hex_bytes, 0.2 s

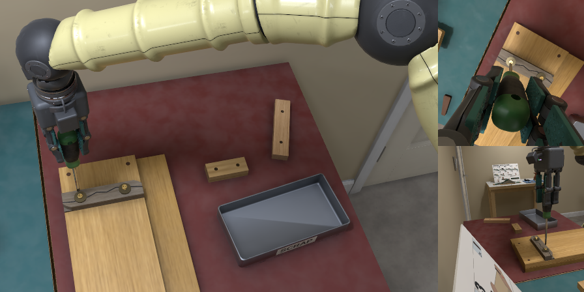R -194 851 582, -1 100 0, 90 0 44, 31. Base. Camera 1099, 7 82 57, 100 -8 0

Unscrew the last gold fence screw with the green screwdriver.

8017FE8448007FF822FFF800800800
